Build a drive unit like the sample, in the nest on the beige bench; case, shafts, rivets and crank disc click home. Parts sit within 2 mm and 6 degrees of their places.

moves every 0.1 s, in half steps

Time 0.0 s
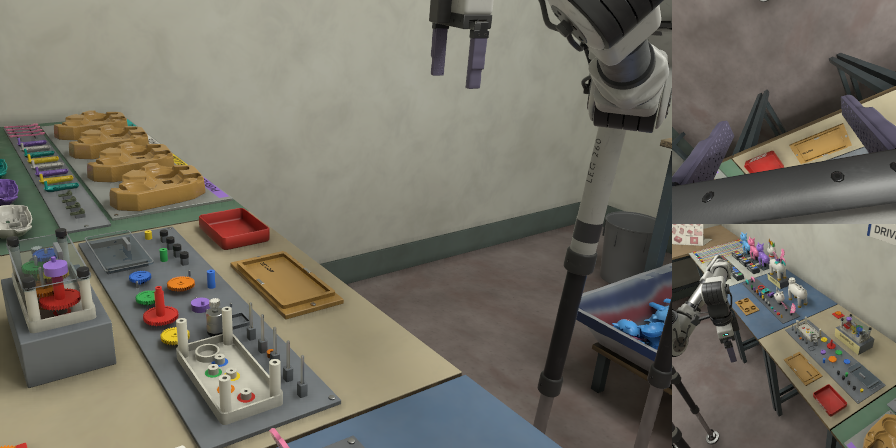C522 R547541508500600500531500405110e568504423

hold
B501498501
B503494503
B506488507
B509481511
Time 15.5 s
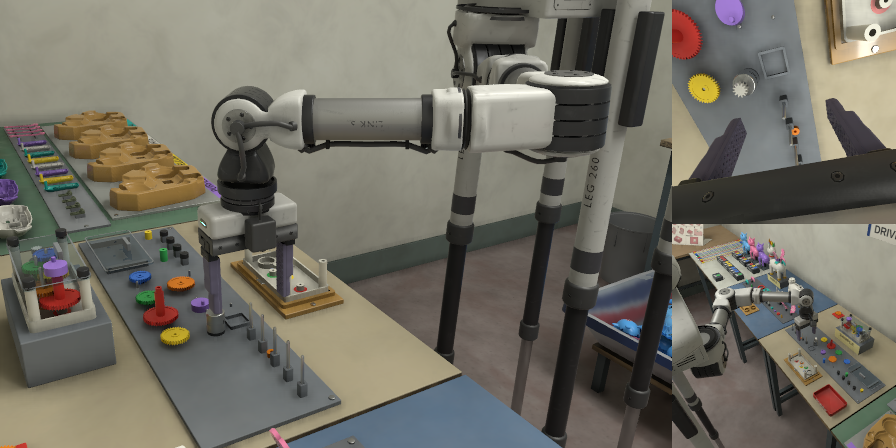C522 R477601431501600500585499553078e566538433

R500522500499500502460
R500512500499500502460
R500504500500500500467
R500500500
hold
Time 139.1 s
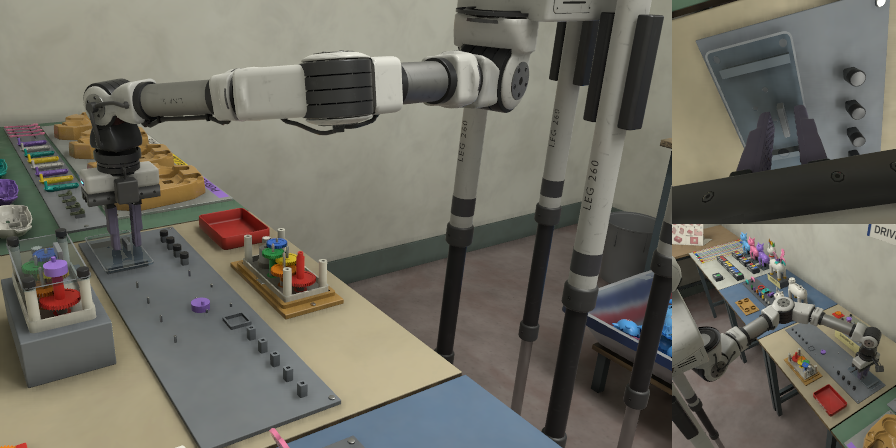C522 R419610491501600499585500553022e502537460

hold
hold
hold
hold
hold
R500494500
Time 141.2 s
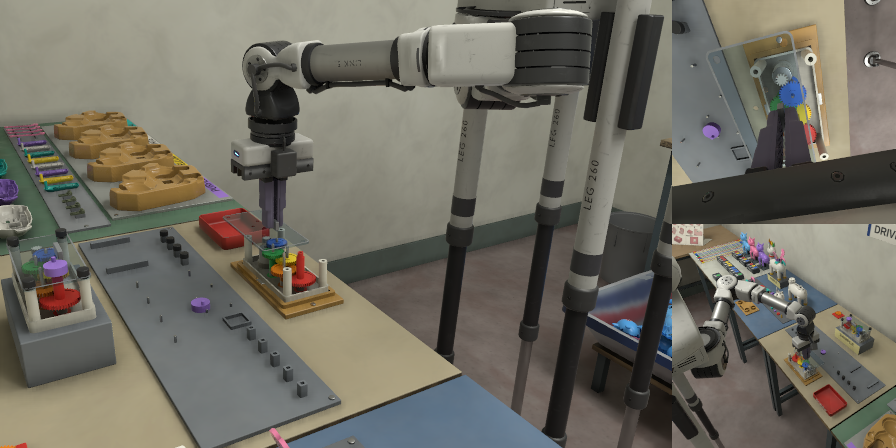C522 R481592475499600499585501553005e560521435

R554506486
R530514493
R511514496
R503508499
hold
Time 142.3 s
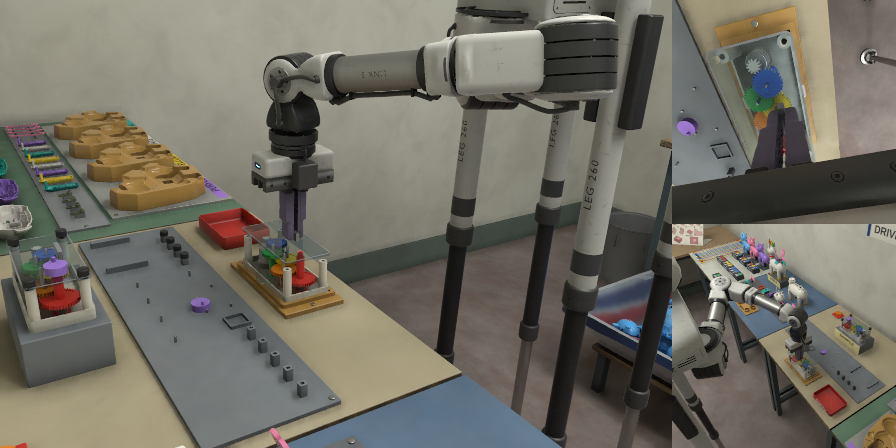C522 R487596473500600499585501553005e567523435

R500514500
R500512500
R500510500
hold
hold
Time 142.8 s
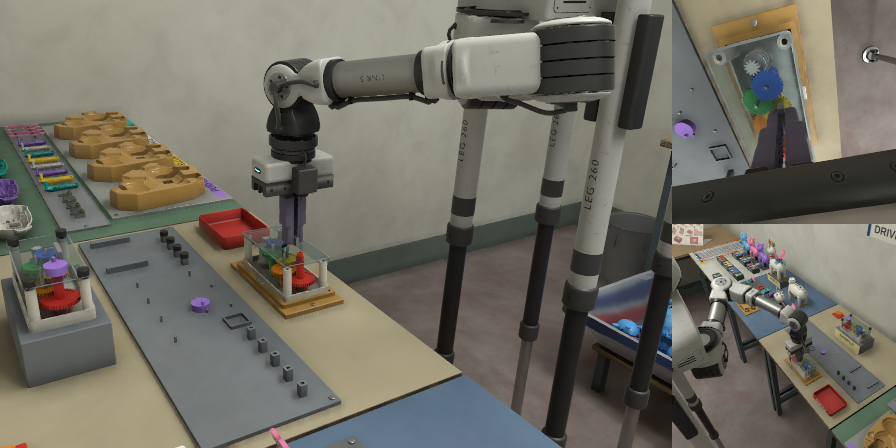C522 R487598473500600497585501553005e566523435

hold
R500504500505502498500
R500500500507502499500
hold
R501502503
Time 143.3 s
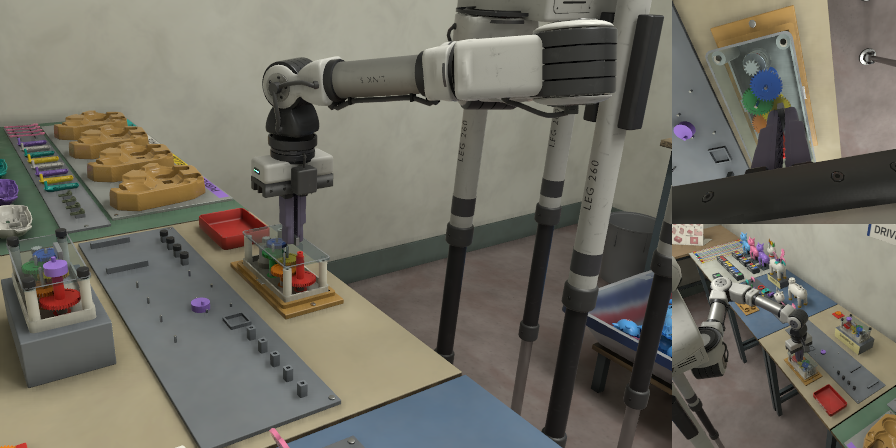C522 R487597473500600500585500553005e567524435

R498502504
hold
R496504498
hold
R499504497
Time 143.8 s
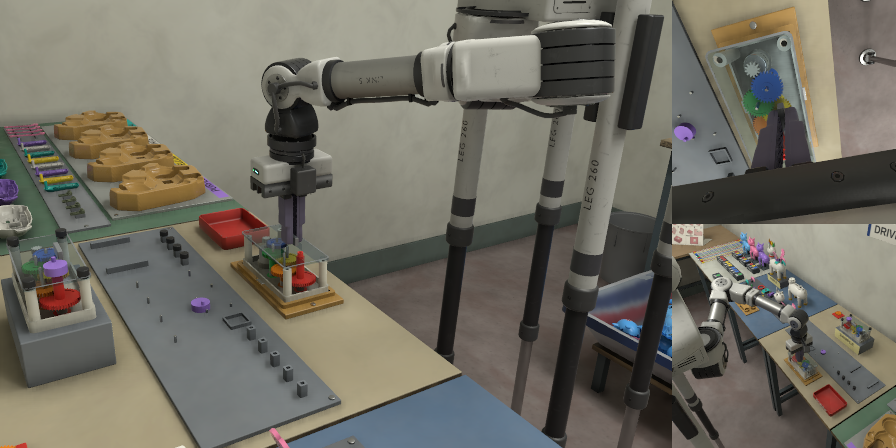C522 R486598474500600500585499553005e566524435

R502504496
R503502499
R501502503
R499502502
hold
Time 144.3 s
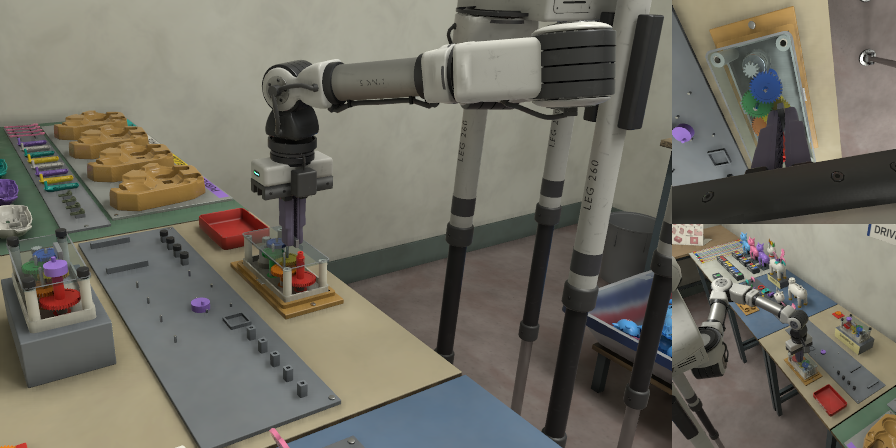C522 R487598474501600500585499553005e567524435

R500502500
hold
hold
R500502500502500501510
R500502500502500501509
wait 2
R500494500
R500484500
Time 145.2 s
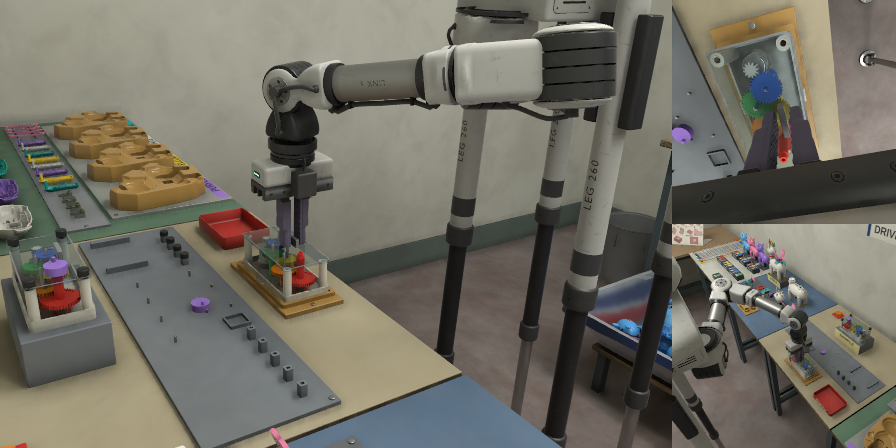C522 R487598474500600501585499553014e567524435

R497464501
R495442502
R472444506
R437470515
R408504523
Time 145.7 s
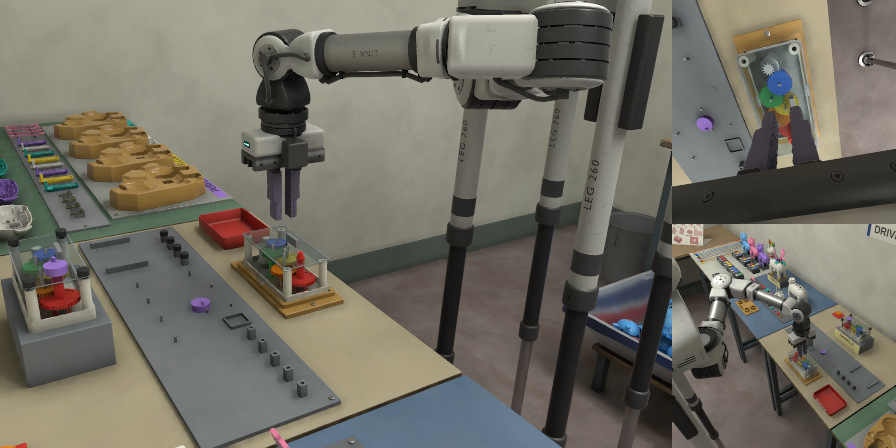C522 R481588475500600501585499553014e562520436

R400528526
R402540527
R404544526
R408548523
R413548522
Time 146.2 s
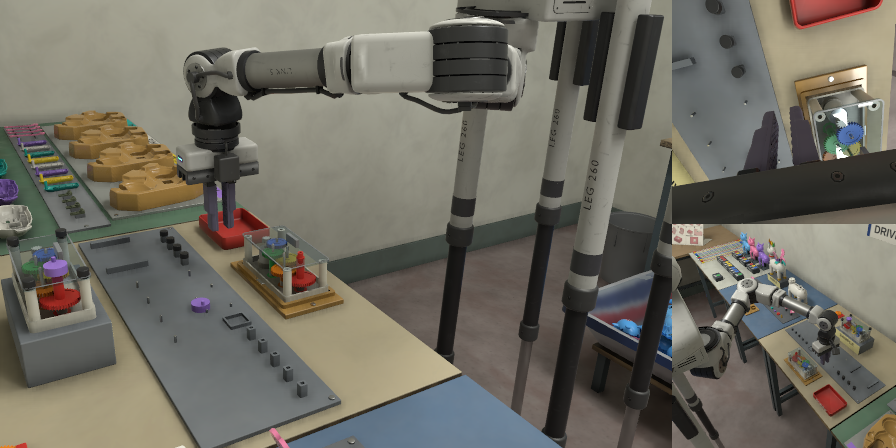C522 R457597481501600501585499553014e536525440

R424544518
R439540514
R459532511
R479524505
R493514501
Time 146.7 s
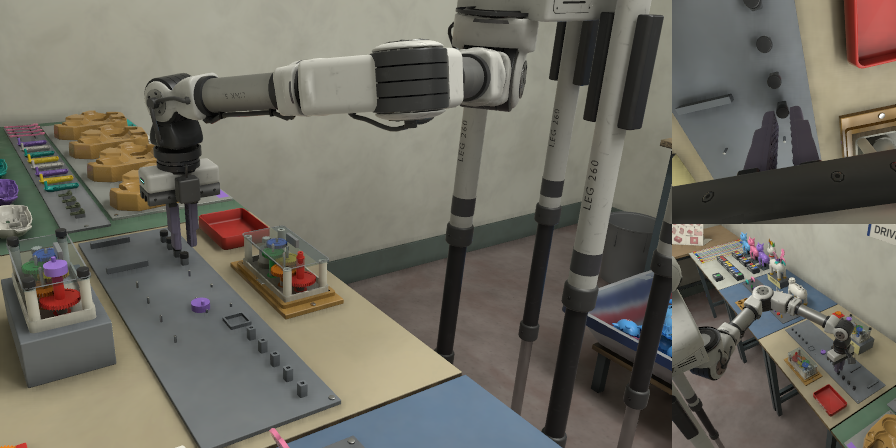C522 R443606484501600501585499553014e523531444

R498506499
hold
R500500500
hold
R500500500498500499508
hold
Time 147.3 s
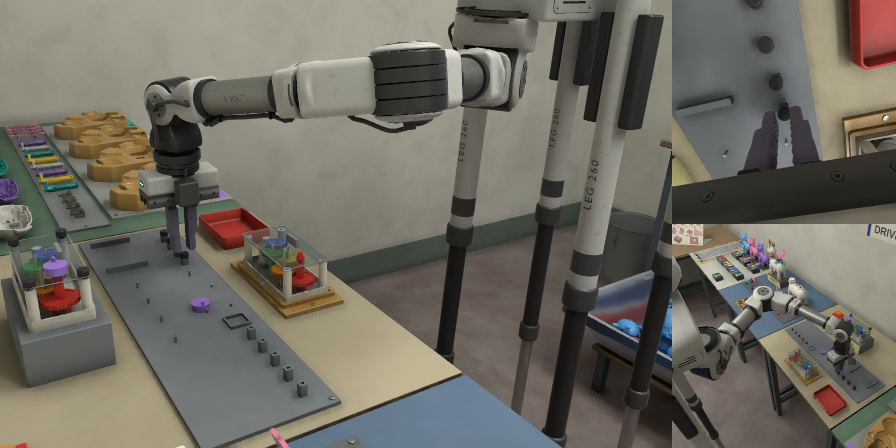C522 R443607484501600500585499553014e523532444

hold
hold
R500502500
R500508500
R500514500497500501500
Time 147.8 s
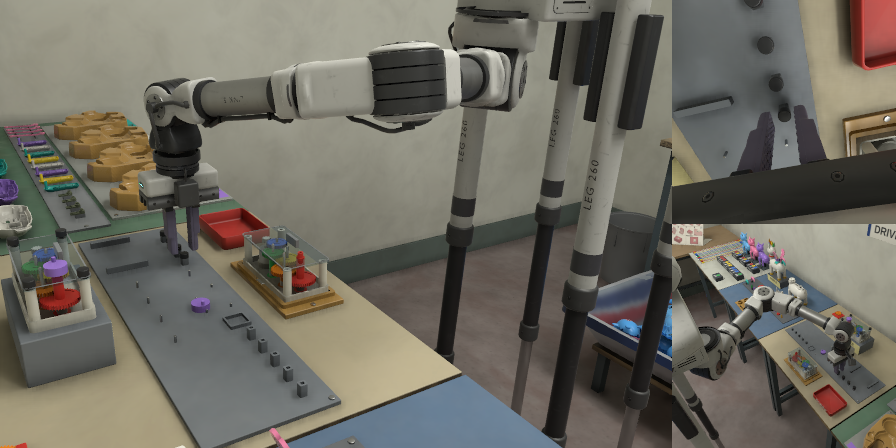C522 R443608484501600500585499553022e522532445

R501516498
R500512500
R500508500
hold
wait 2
R502500501500500500478
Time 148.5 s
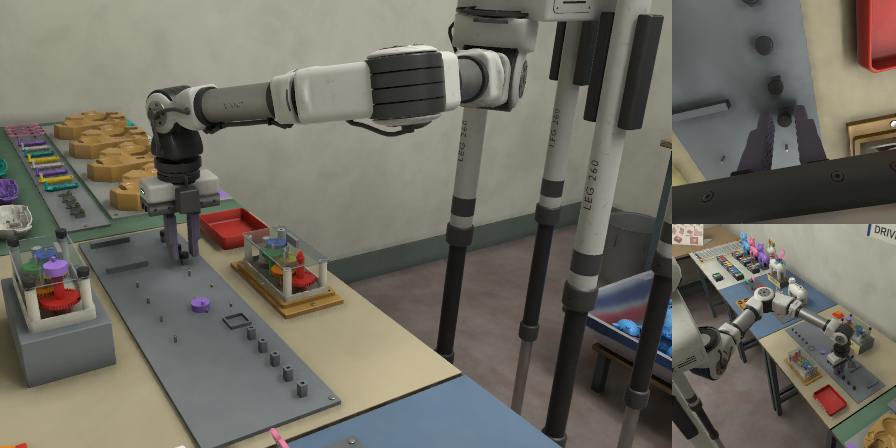C522 R443610484501600499585500553022e522533445

hold
R500500500
hold
hold
hold
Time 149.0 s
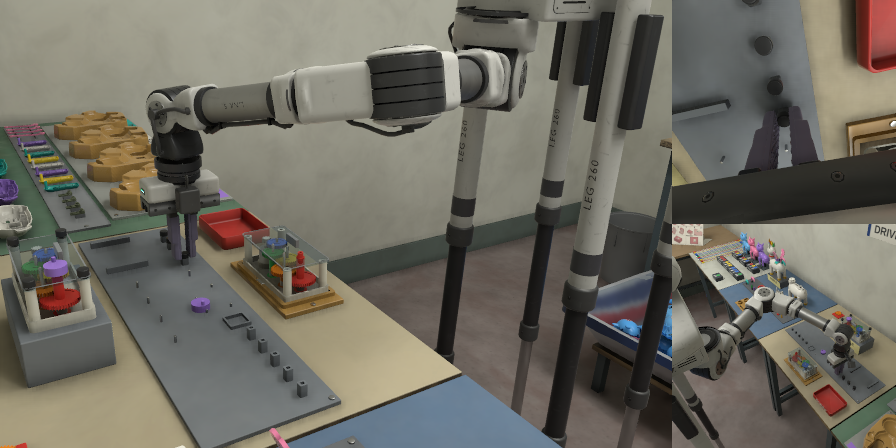C522 R443610484501600499585500553013e522533445

R500492500
R500482500
R500458500
R500432500
R521426486
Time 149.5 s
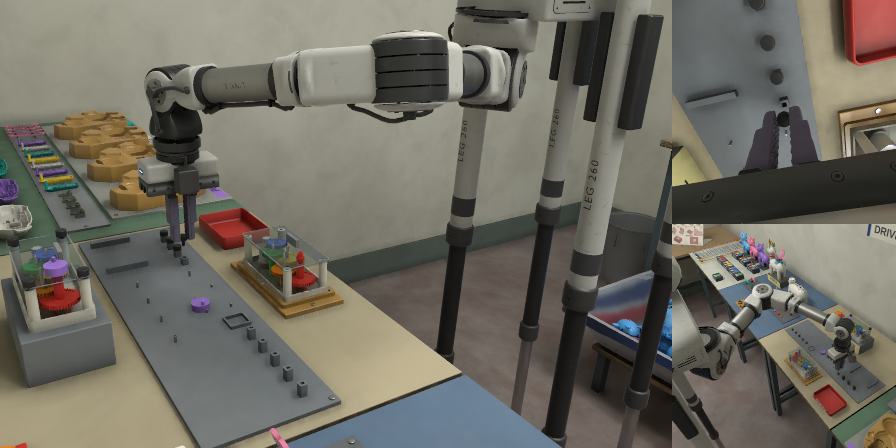C522 R443600484500600499585500553013e523529445

R554446462
R584472439
R595484431
R595488431
R594490433
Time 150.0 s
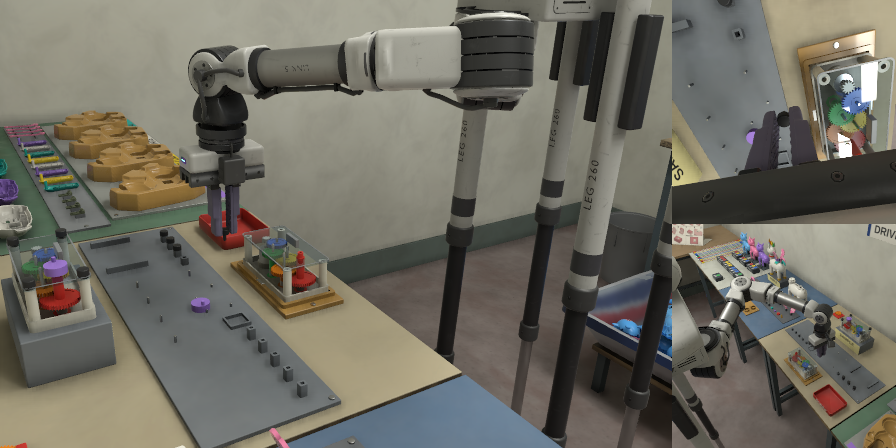C522 R464594469500600499585501553013e545523437

R593494435
R589496437
R580498444e592506494
R566500452e579504499
R546506465e553504502
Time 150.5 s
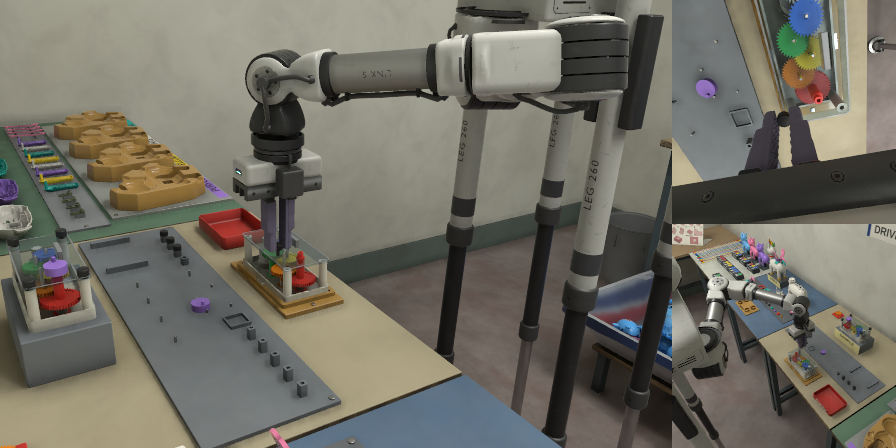C522 R484593455500600499585500553013e570523435

R525510481e529504501
R511512492
hold
hold
hold
R499502502
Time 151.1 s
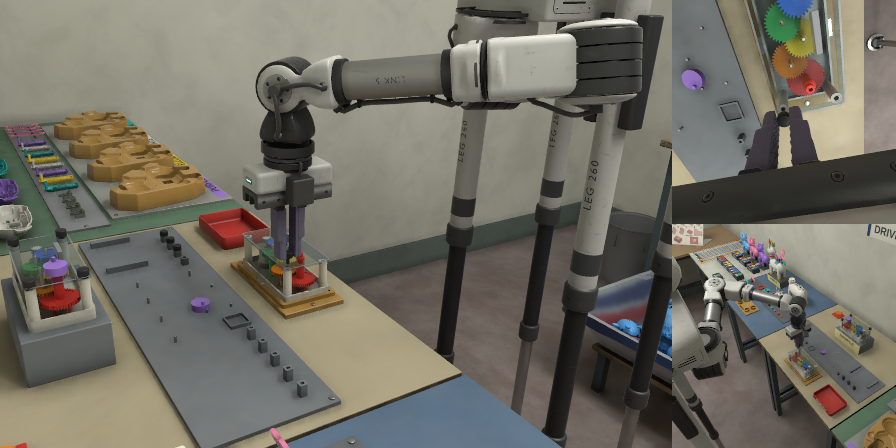C522 R487595454500600499585500553013e574523435

R499506502
R500510500
R498512499
R500514500
R500516500
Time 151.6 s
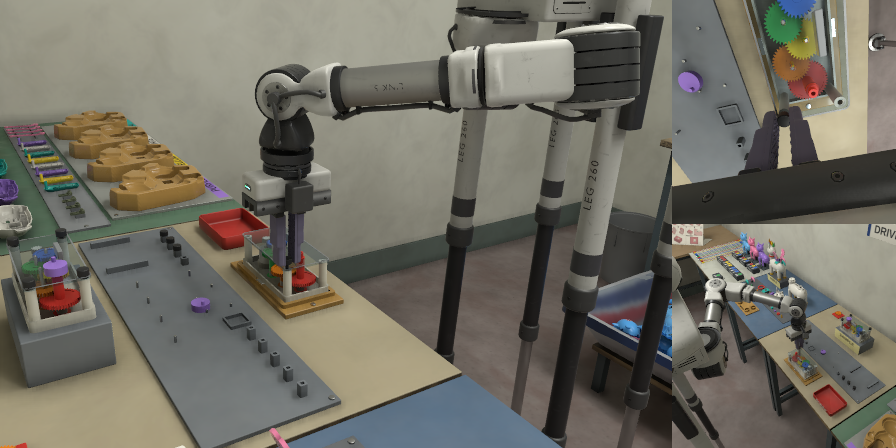C522 R486597454500600499585500553013e573525435

R500518500
R500518500
R500520500
R500526500
R500532500501500498500
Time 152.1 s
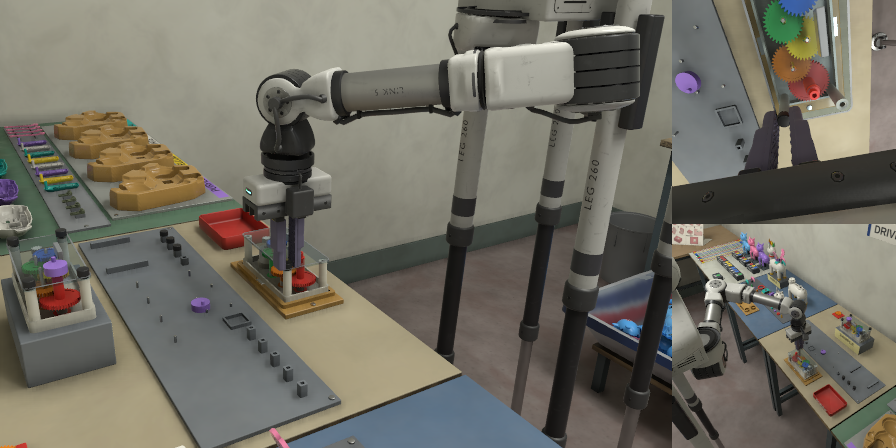C522 R486599454500600499585501553013e573525435

R500536500
hold
hold
R500524500
R499516502
R499508502
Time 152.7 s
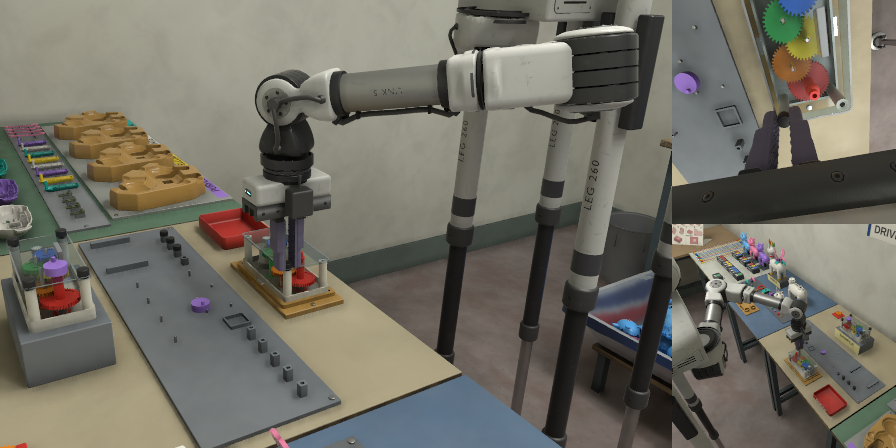C522 R486599454501600499585500552013e573525435

R499500502
hold
hold
R500500500500500500510
hold
hold
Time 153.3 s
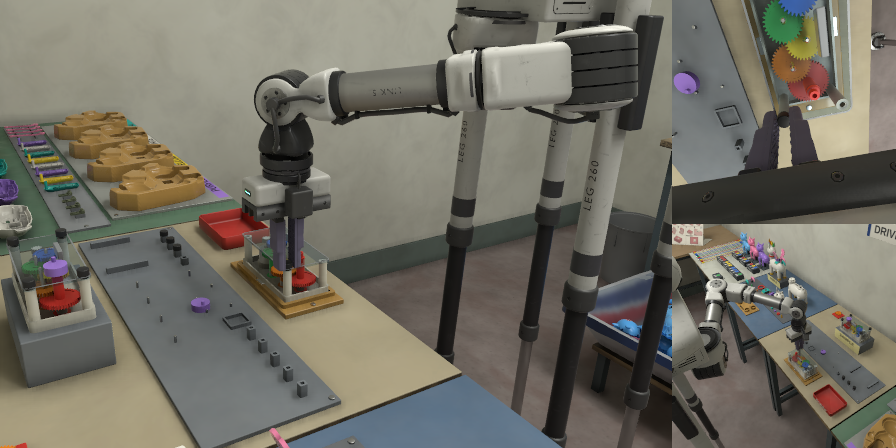C522 R486599454501600499585500553015e573525435

hold
R500498500
R500486500
R496472503
R480456517
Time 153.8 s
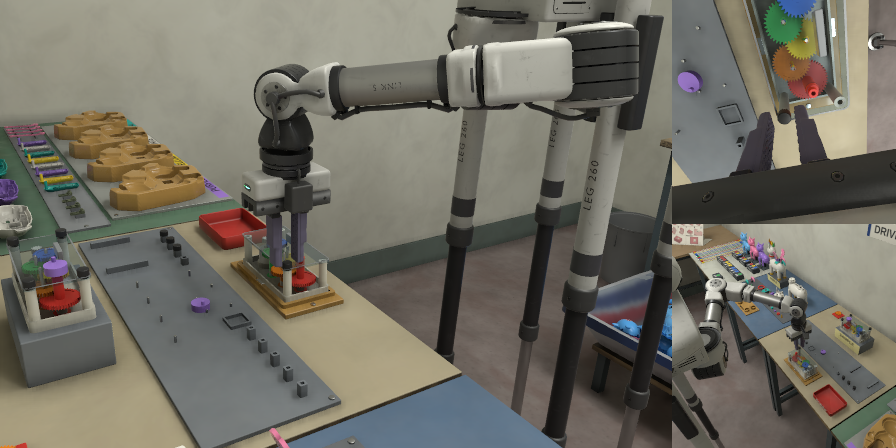C522 R486596454501600499585500553023e573524435

R458452535
R430470555
R414494569
R406516576
R407526574
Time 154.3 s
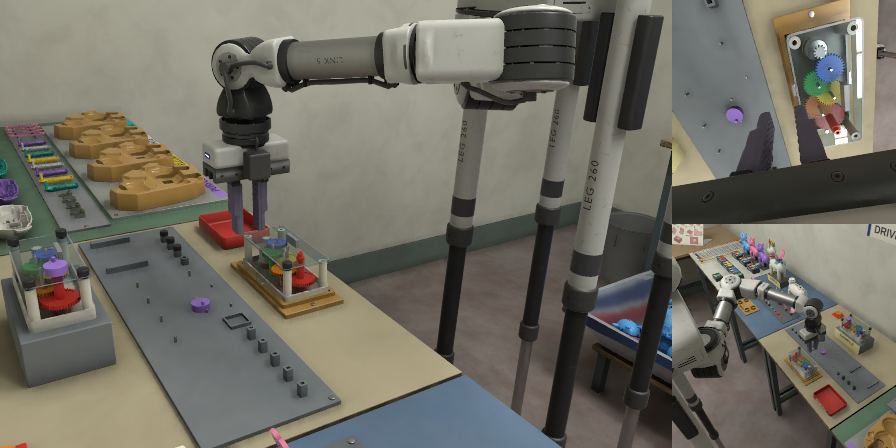C522 R469591467501600499585500553023e552521436

R410536574
R410538574
R413542571
R418542566
R430540555
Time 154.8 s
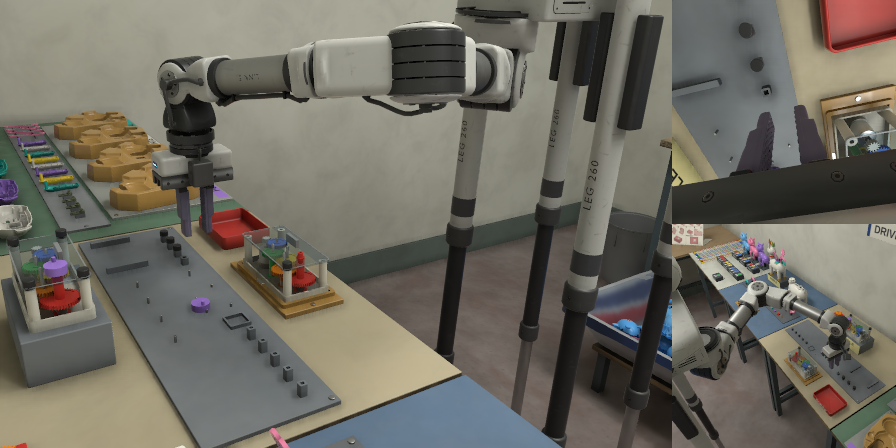C522 R447601485502600499585499553023e525527444

R445534544501502503500
R464528527
R482522513
R496512504
hold
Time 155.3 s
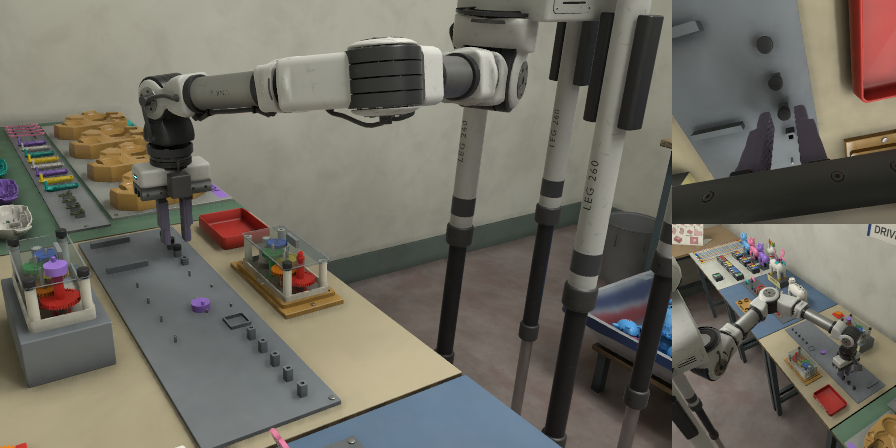C522 R439607491501600499585500552023e516531449

hold
hold
R500508500
R500514500
R500516500
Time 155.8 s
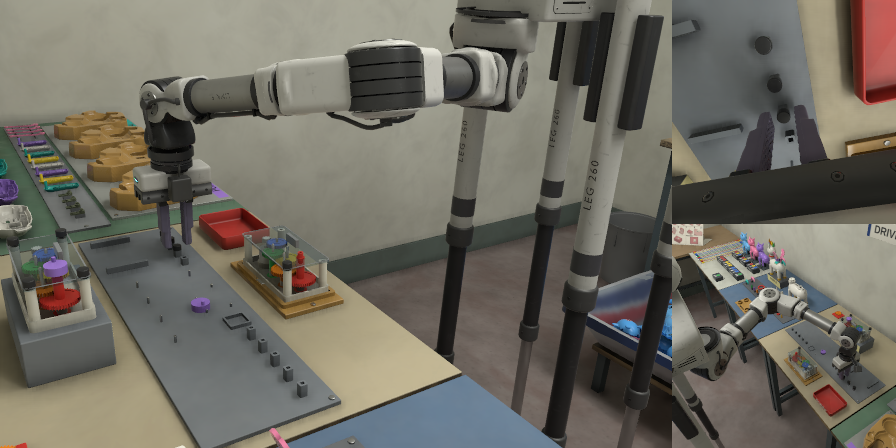C522 R439609491501600499585500552023e516532449

R500512500
R500508500
hold
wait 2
R500500500500498500478
hold
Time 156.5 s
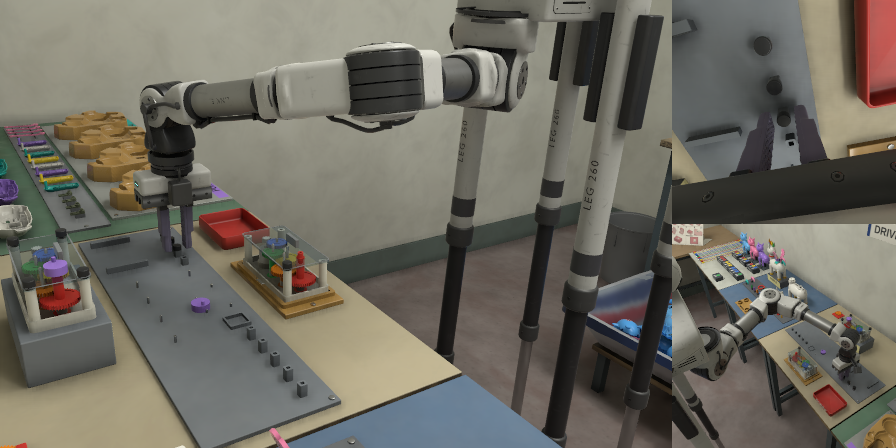C522 R439610491501600499585500552023e516533449

hold
hold
hold
hold
R500494500
R500482500
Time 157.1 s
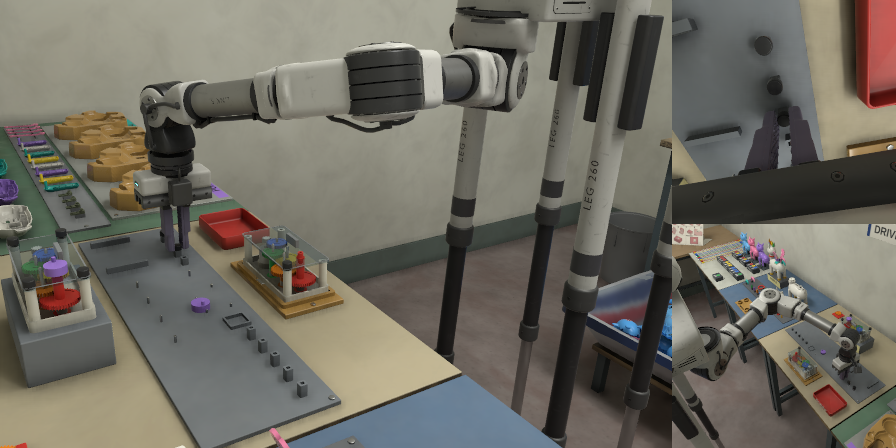C522 R439610491501600499585500553013e516533449

R501458498
R503430499
R528424498
R571444497
R604470494
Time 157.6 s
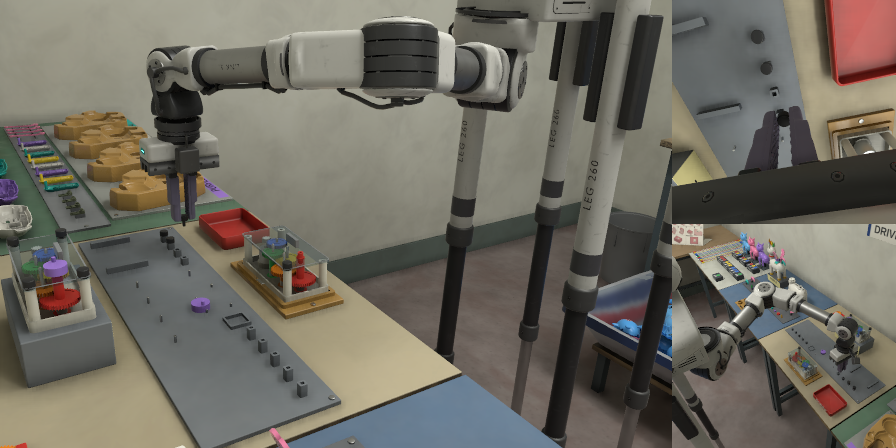C522 R445596491500600499585501553013e522525446

R617482494
R617488494e594486464
R614492494
R604496494
R588500494
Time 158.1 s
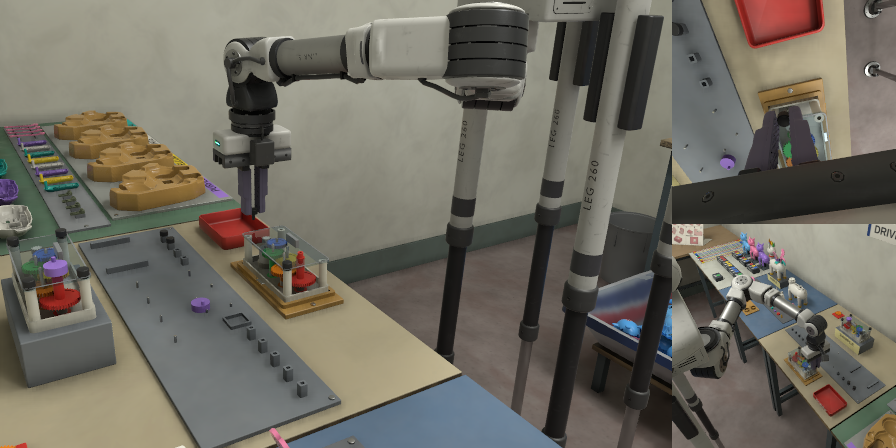C522 R472592490499600499585501553013e545520438

R562506497
R534512499
R513512500
hold
hold
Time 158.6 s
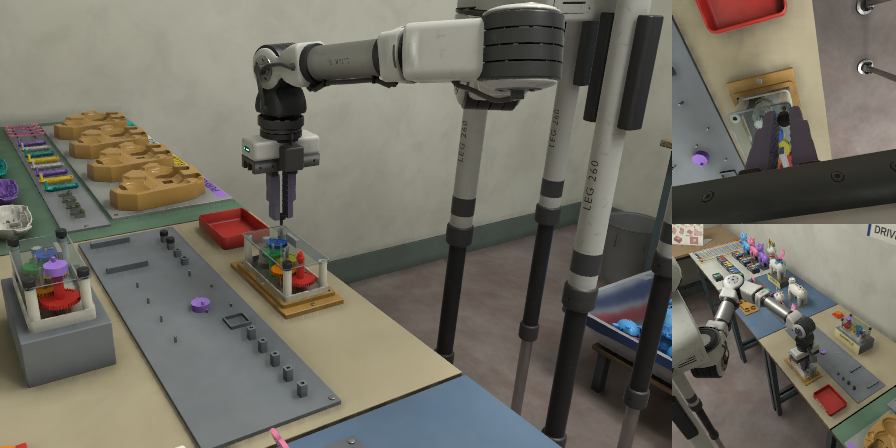C522 R481594489500600499585501553013e552520437

R500500500
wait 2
R500504500
R500506500
R499510502
R500512500
R500516500
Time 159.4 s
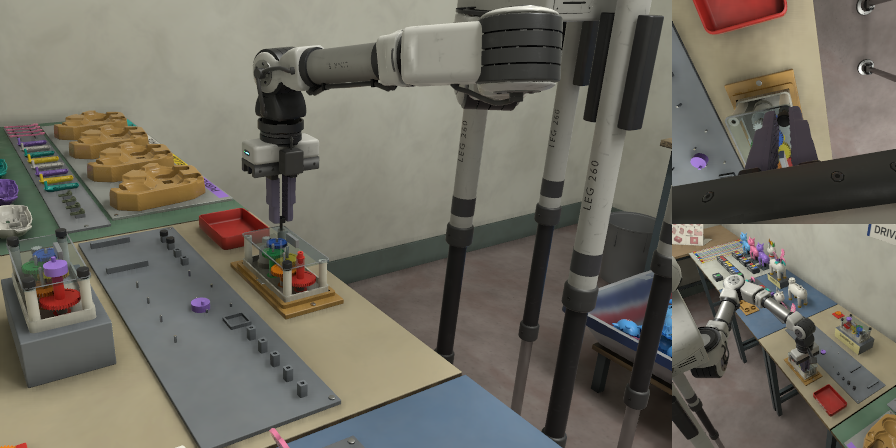C522 R481596490500600499585501553013e552521436

R500516500
R500516500
R500516500
R500520500
R500526500
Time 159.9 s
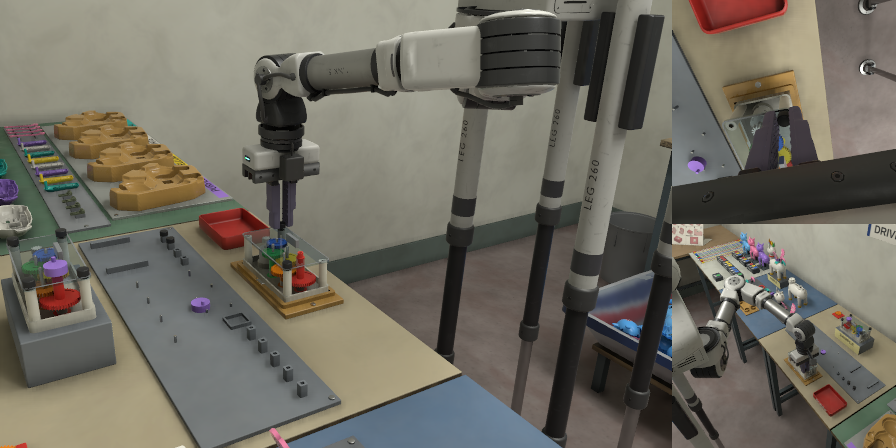C522 R481598489500600499585501553013e551522436

R500532500
R500536500
hold
hold
R501524498
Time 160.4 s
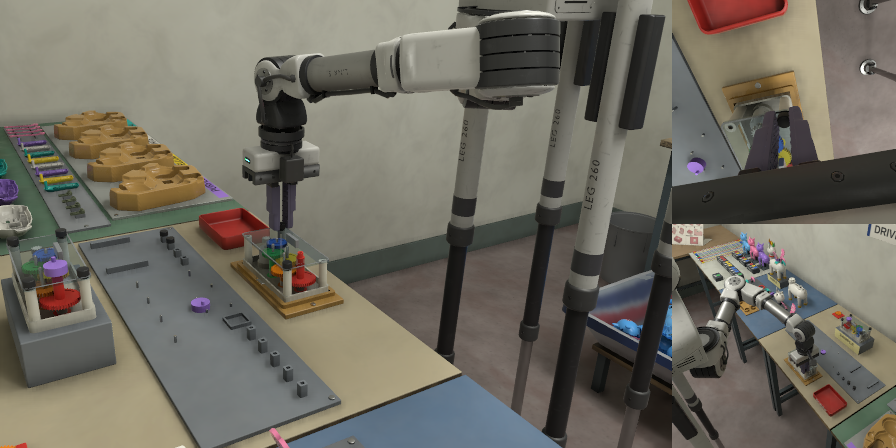C522 R481599490499600498585501553013e551522436

R501514498
R501506498
R500500500
R500498500
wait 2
R500498500500500500510
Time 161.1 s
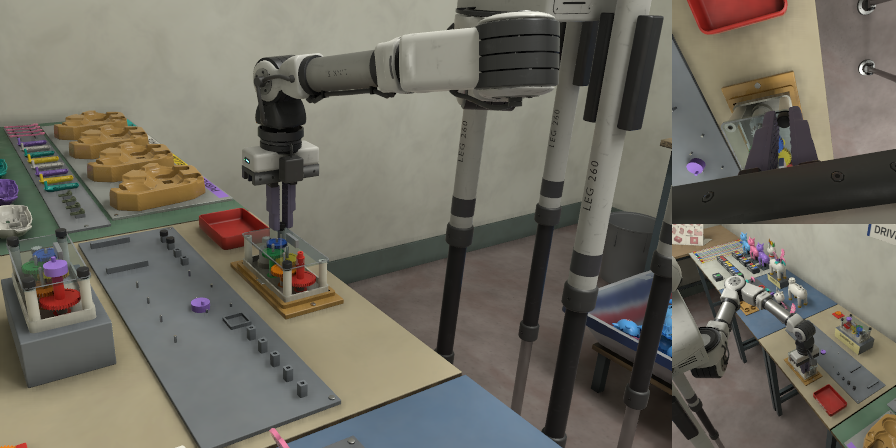C522 R481599490500600499585501553013e551522436

hold
hold
hold
hold
hold
R500496500
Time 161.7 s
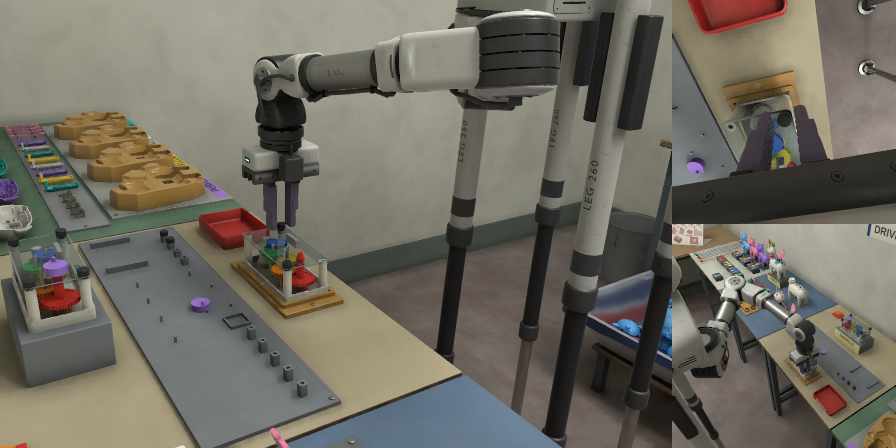C522 R481598490500600499585500553023e551522436

R500486500
R496470500
R488456501
R465466507
R432496515
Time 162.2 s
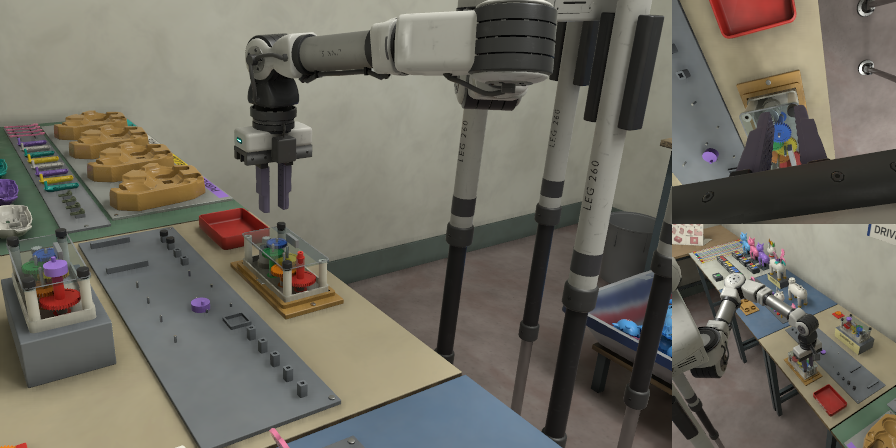C522 R476591490500600499585501553023e550519437

R407524521
R398534521
R398534521
R398532521
R401532520
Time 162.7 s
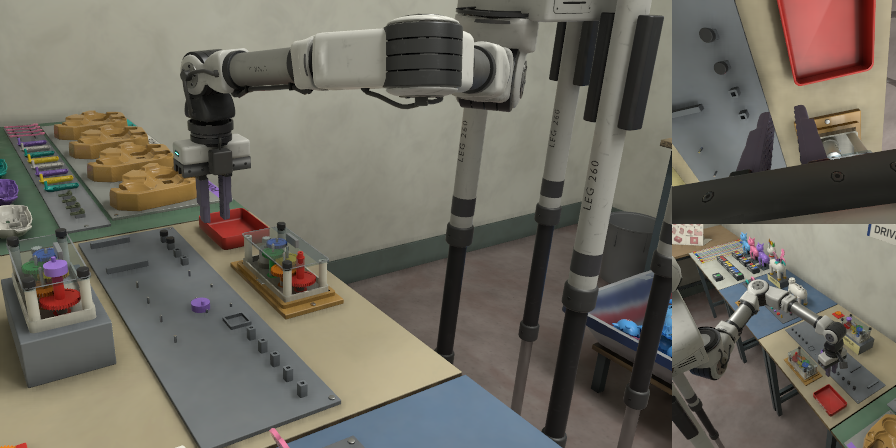C522 R451599495501600499585500553023e526524444

R406532518
R418530517
R433528514
R454522508
R474520503
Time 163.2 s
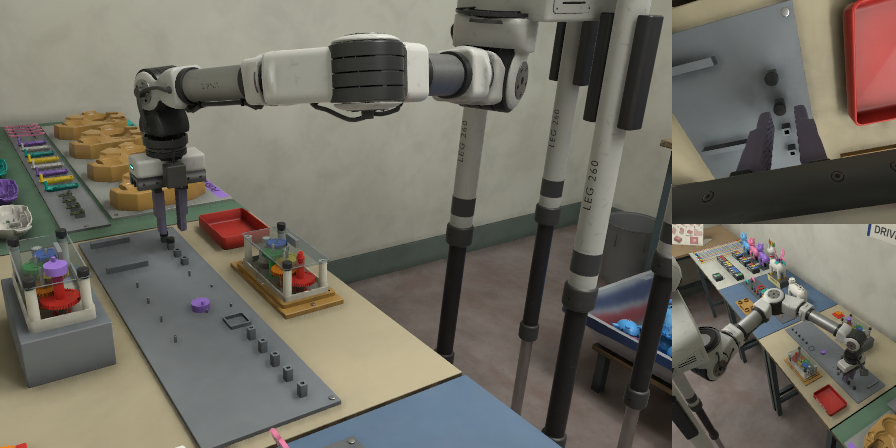C522 R435606498501600499585500553023e511531452

R490514502
R497506501
hold
hold
R500508500
R500514500
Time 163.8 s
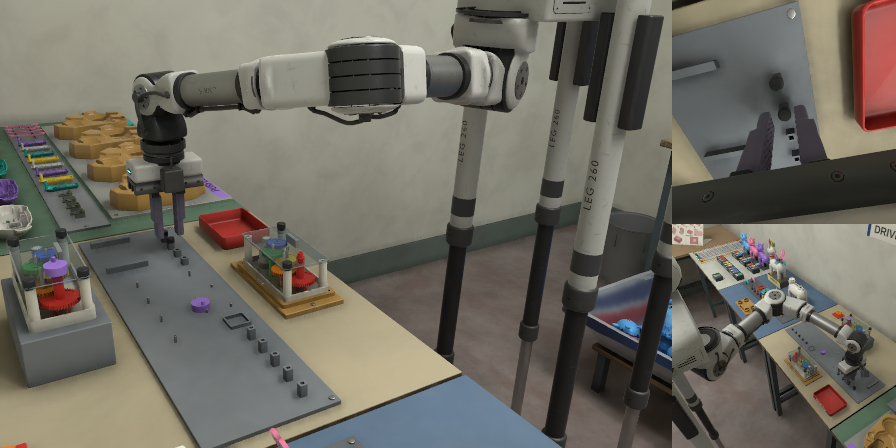C522 R434608499501600499585500553023e510532453

R500518500
R500512500
R500508500
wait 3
R500500500500500500478
hold
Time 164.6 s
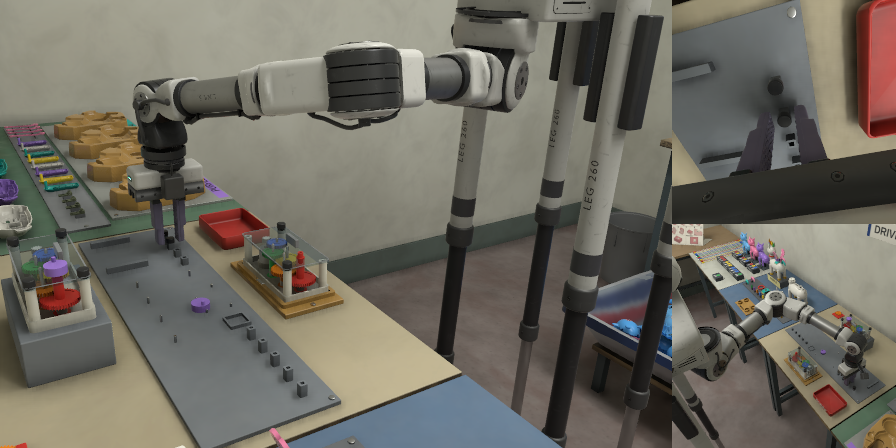C522 R434610499501600499585500553023e509533453

hold
hold
hold
hold
R500494500
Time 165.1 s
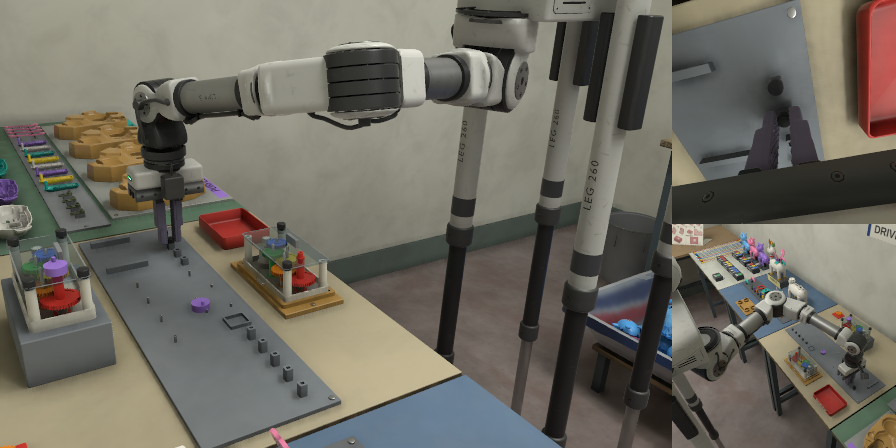C522 R434610499501600499585500553013e509533453

R500482500
R501458498
R503432499
R524428487
R559450467
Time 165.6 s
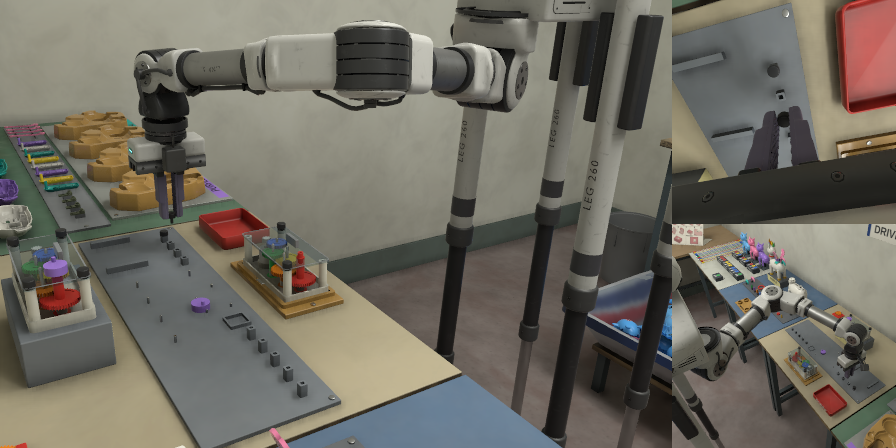C522 R437598497500600499585500553013e512527452

R587472447
R598480442
R601480441
R601482441
R599484440e609492465
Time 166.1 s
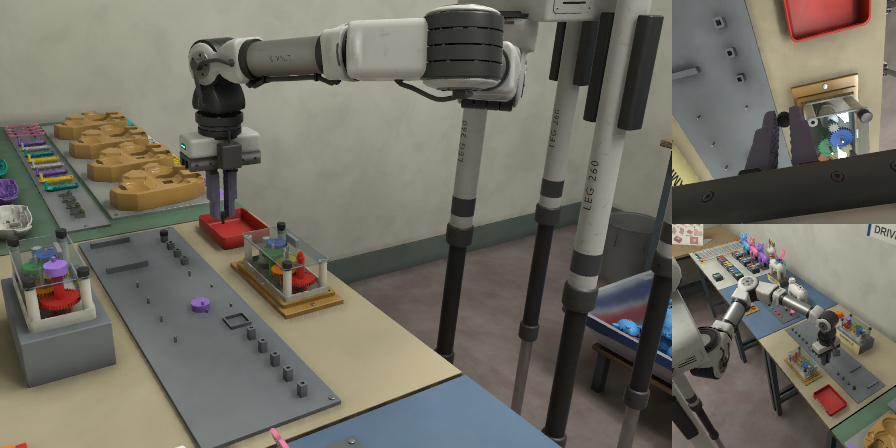C522 R461592483500600499585501553013e537521440

R598486442
R598488442
R601488441
R598492442
R595500444
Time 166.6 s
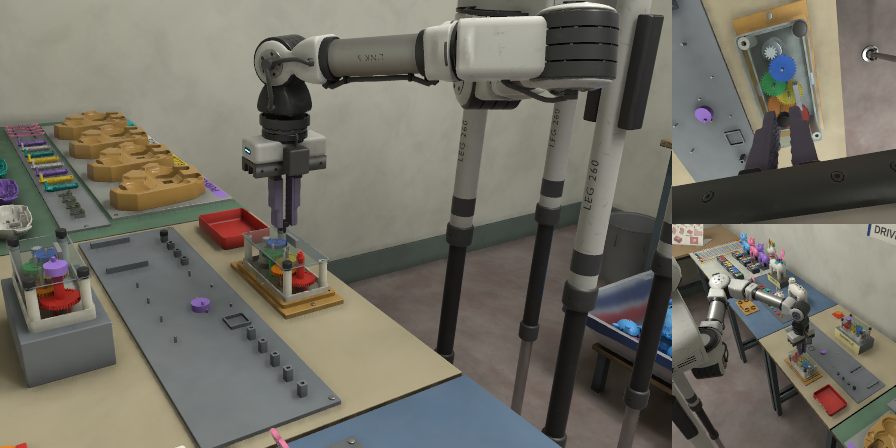C522 R486589468500600499585501553013e567520436

R582508452
R566516461
R542522474
R520524487
R506518496
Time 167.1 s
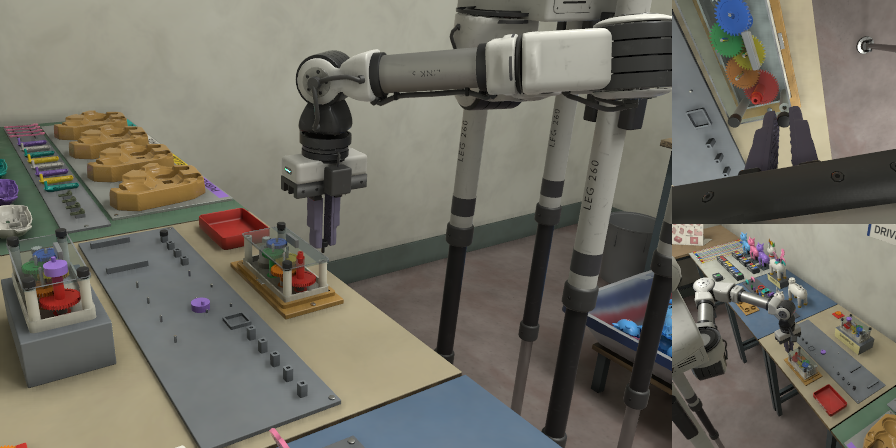C522 R499594461500600499585500553013e584522437

hold
R500502500
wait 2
R500502500
R500506500
R500510500
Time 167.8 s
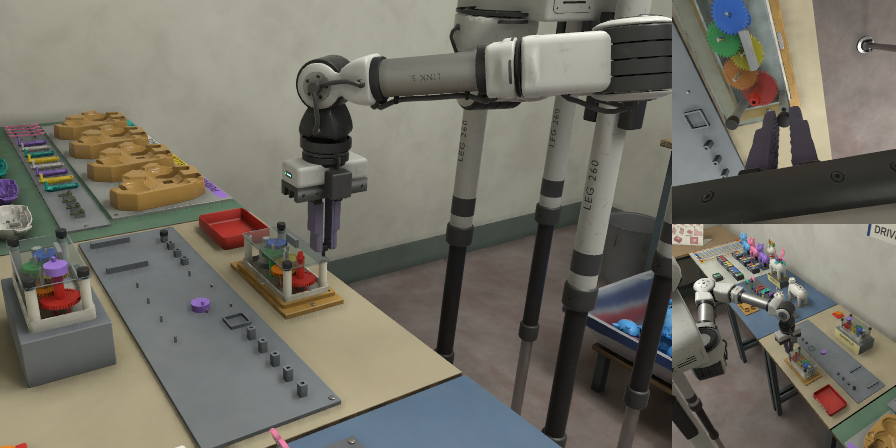C522 R499595461500600499585500553013e584523437

R500512500
R500516500
R500518500
R500518500
R500516500
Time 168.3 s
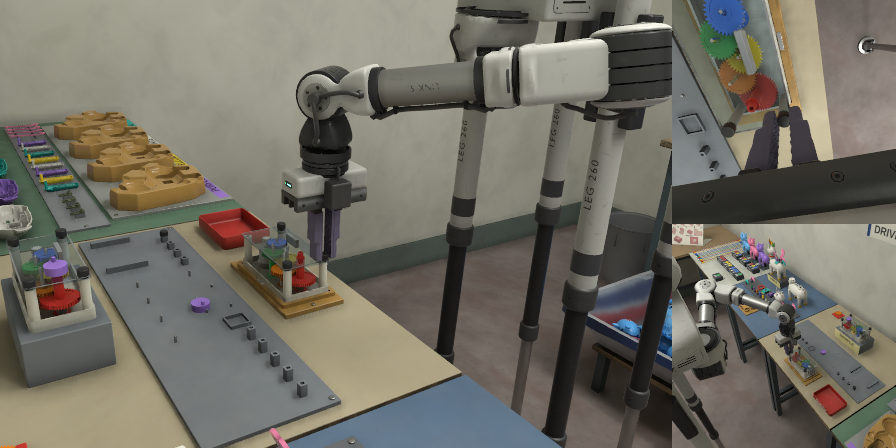C522 R499598461500600499585500553013e584524437

R500520500
R500526500
R500530500
R500536500
hold
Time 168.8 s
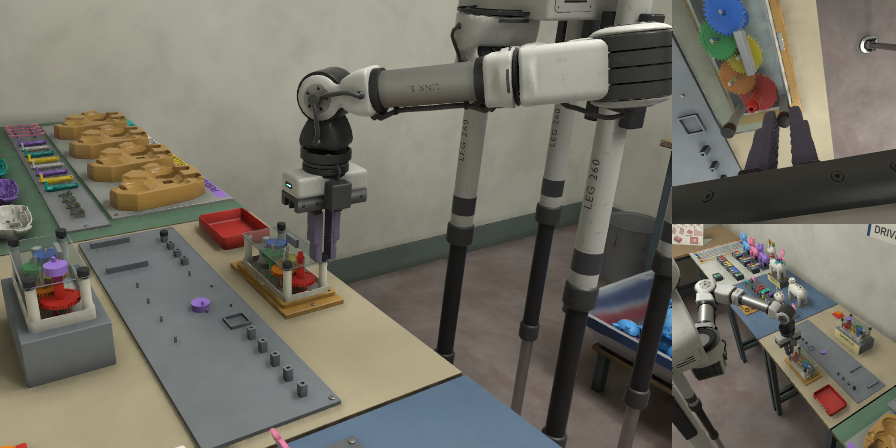C522 R499599461500600498585501553013e584525436

R500532500
R500524500
R500514500
R500506500
R500500500
